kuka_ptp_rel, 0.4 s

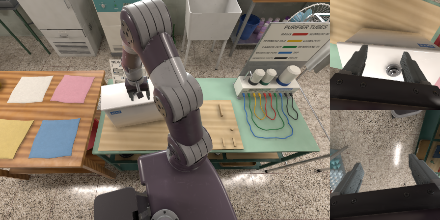R joints 27 -4 21 125 0 38 -27, 293 -307 451, 0 0 -100, 0 100 0, 94. L joints 109 28 9 114 1 29 -28, -54 529 364, 1 0 -100, -99 14 -1, 70. Torso joints 902. Base. Head 76 60. Camera -44 66 1001, 12 49 -86, 97 -24 0

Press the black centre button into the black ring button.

END
